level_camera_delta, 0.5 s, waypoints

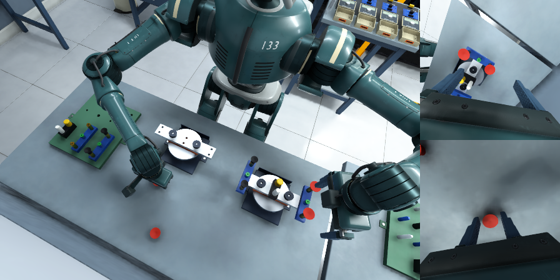R -136 738 217, -1 100 1, -90 -1 43, 45. L 310 541 97, 1 100 1, -11 1 -99, 110. Base. Camera 757, 5 89 46, 100 -6 0

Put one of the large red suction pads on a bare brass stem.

R500500500500500500475
